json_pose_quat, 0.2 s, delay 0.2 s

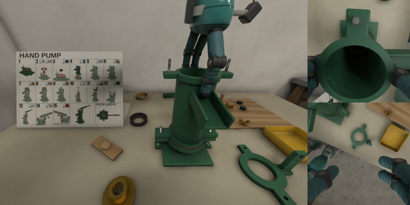R 363 -287 386, 0 1 -100, 49 -87 0, 58, tips 0 -38 145, 12 37 147, -12 37 147. L 440 -97 232, 2 0 -100, -100 -2 -2, 82, tips 0 48 146, 12 -51 147, -12 -51 147. Base. Head 0 30. Camera 199 0 310, 87 0 -50, 0 -100 0
{"right": {"position": [0.363, -0.287, 0.386], "rotation": [0.002, -0.968, -0.252, -0.003], "gripper": 0.058, "thumb": [0.000, -0.038, 0.145], "index": [0.012, 0.037, 0.147], "middle": [-0.012, 0.037, 0.147]}, "left": {"position": [0.440, -0.097, 0.232], "rotation": [0.005, -0.713, 0.701, -0.006], "gripper": 0.082, "thumb": [0.000, 0.048, 0.146], "index": [0.012, -0.051, 0.147], "middle": [-0.012, -0.051, 0.147]}, "base": [0.000, 0.000, 0.000], "head": [-0.002, 0.525]}

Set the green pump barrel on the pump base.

{"right": {"position": [0.363, -0.287, 0.387], "thumb": [0.000, -0.039, 0.145]}, "left": {"position": [0.439, -0.097, 0.240], "rotation": [0.004, -0.713, 0.701, -0.004], "gripper": 0.067, "thumb": [0.000, 0.014, 0.139], "index": [0.012, -0.022, 0.145], "middle": [-0.012, -0.022, 0.145]}}
